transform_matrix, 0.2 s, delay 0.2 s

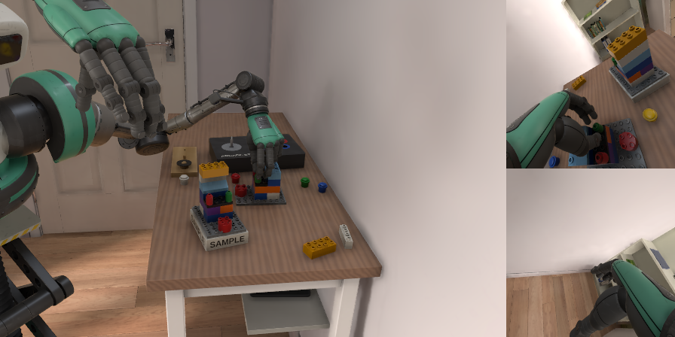R 536 -2 385, 0 0 -100, 100 0 0, 96, tips 15 -12 123, 21 106 124, 4 106 125, -13 107 122, -28 104 102. L 431 507 85, 2 -2 -100, -81 58 -3, 23, tips 15 -29 124, 25 -67 125, 6 -66 125, -10 -42 59, -22 -41 53. Base. Camera 905 -315 537, -46 78 -43, 85 53 4
right matrix: 0.000 1.000 -0.001 0.536 1.000 0.000 -0.002 -0.002 -0.002 -0.001 -1.000 0.385; gripper: 0.096; thumb: 0.015 -0.012 0.123; index: 0.021 0.106 0.124; middle: 0.004 0.106 0.125; ring: -0.013 0.107 0.122; little: -0.028 0.104 0.102
left matrix: -0.580 -0.814 0.025 0.431 -0.815 0.580 -0.022 0.507 0.003 -0.032 -0.999 0.085; gripper: 0.023; thumb: 0.015 -0.029 0.124; index: 0.025 -0.067 0.125; middle: 0.006 -0.066 0.125; ring: -0.010 -0.042 0.059; little: -0.022 -0.041 0.053
base: 0.000 0.000 0.000

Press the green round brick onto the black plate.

right matrix: 0.000 1.000 -0.002 0.536 1.000 0.000 -0.002 -0.002 -0.002 -0.002 -1.000 0.385
left matrix: -0.580 -0.814 0.023 0.442 -0.815 0.579 -0.022 0.499 0.005 -0.032 -0.999 0.099; gripper: 0.026; thumb: 0.015 -0.027 0.124; index: 0.024 -0.068 0.126; middle: 0.006 -0.068 0.125; ring: -0.010 -0.041 0.064; little: -0.021 -0.039 0.059
